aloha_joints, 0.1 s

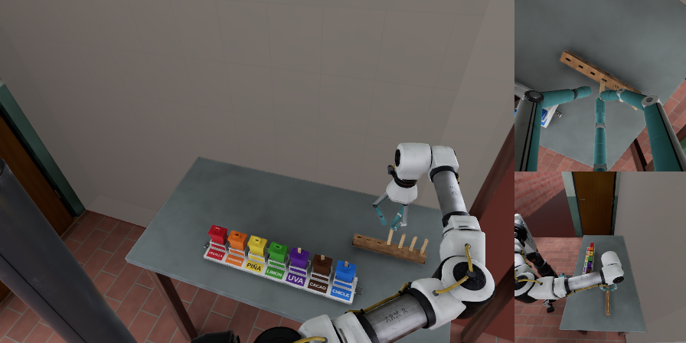R joints 89 77 -83 67 -92 93 -75, 506 -604 158, 1 0 -100, -42 -91 0, 9, tips 0 -22 200, 5 3 199, -5 3 199. Torso joints 385. Base. Camera -189 -214 1131, 71 2 -70, -6 -99 -8
[1.547, 1.342, -1.452, 1.173, -1.614, 1.623, -1.308, 0.05, 0.000, -0.022, 0.200, 0.005, 0.003, 0.199, -0.005, 0.003, 0.199, 0.385, 0.000, 0.000, 0.000]

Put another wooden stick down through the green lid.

[1.594, 1.335, -1.418, 1.297, -1.615, 1.712, -1.181, 0.07, 0.000, -0.022, 0.200, -0.007, 0.002, 0.195, 0.007, 0.001, 0.195, 0.385, 0.000, 0.000, 0.000]
